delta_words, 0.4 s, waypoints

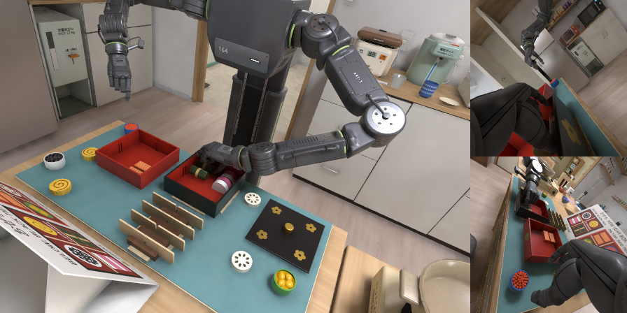R -283 410 819, 0 100 0, 40 0 -92, 35, tips 13 7 104, 13 73 105, 5 37 62, -8 34 56, -18 33 50. L 2 509 648, -42 88 23, 78 47 -41, 40, tips 13 -3 104, 13 -75 106, 5 -36 62, -9 -33 55, -18 -33 50. Base. Camera 1281, 10 59 80, 99 -17 0

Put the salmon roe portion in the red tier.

R right 2 down 14 near 2 ccw 1 open 1t500500500i500500500m500500499r500500500l500500500 L right 4 up 12 near 4 tipaway 0 open 2t500501500i500498500m500500500r500500500l500500500 B500500500
